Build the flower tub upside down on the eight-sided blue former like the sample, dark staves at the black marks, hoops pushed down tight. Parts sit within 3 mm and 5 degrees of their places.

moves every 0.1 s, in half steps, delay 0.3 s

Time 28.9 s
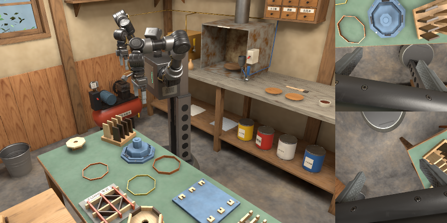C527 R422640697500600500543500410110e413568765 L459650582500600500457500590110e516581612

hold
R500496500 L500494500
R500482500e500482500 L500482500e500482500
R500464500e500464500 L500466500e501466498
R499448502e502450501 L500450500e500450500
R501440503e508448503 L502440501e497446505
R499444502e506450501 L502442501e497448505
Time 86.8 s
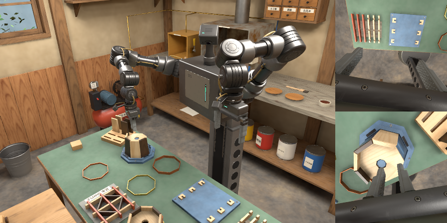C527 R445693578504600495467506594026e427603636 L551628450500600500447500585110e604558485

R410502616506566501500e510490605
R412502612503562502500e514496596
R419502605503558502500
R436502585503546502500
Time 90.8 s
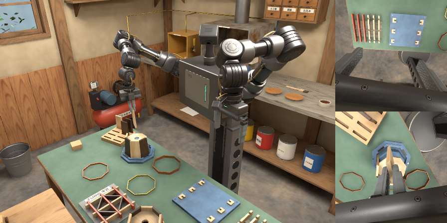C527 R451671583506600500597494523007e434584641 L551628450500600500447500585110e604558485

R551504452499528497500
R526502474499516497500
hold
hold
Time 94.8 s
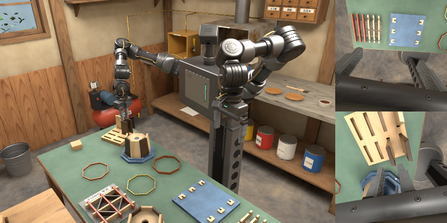C527 R429694611500600500557500582026e427599665 L551628450500600500447500585110e604558485

R500500500500500500500
R500500500
hold
R500510500
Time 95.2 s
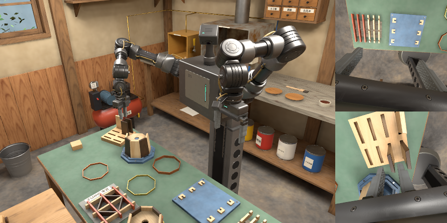C527 R427695613500600500552500585026e428600668 L552628450500600500447500585110e604558485

R500528500
R500544500
R500552500
R500542500500500500473
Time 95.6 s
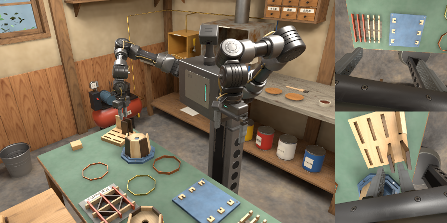C527 R427696613500600500552500585026e427601668 L552628450500600500447500585110e604558485

R502524501
hold
R502500501
R500500500
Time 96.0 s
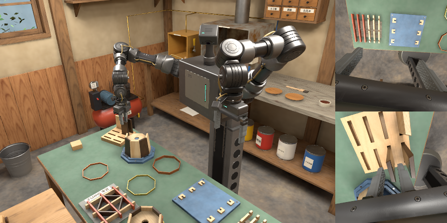C527 R427704613500600500552500585022e425606667 L551628450500600500447500585110e604558485

hold
R500490500
R500472500e507476504
R500442500e514458511
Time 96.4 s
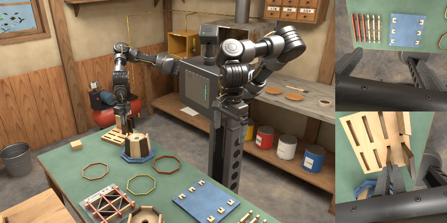C527 R427705613500600500552500585007e425606667 L552628450500600500447500585110e604558485

R500410500e523440516
R502386501e530430521
R500372500e535424519
R514380490501502498500e535428505
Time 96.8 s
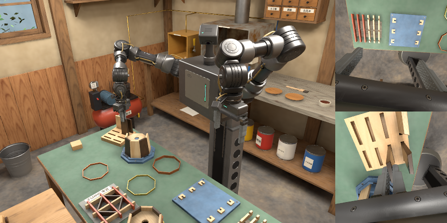C527 R427695613500600500552500585007e428600668 L551628450500600500447500585110e604558485

R534400467501508498500
R562436442504514498500
R582472421505520496500
R596500409506522494500
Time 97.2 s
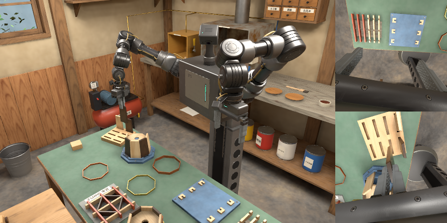C527 R429673611500600500554500584007e434586670 L551628450500600500447500585110e604558485

R599512404504524493500e503488384
R597514407504522493500e511490382
R593512414503522495500
R579508429505518496500
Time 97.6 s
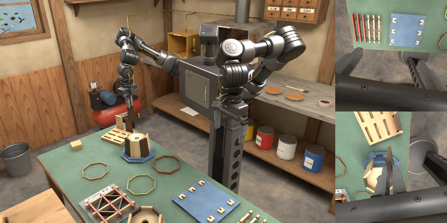C527 R443670597502600503563496577007e435582657 L552628450500600500447500585110e604558485

R560506445502514497500
R535504465501508498500
R517504484
R504500498500502500500
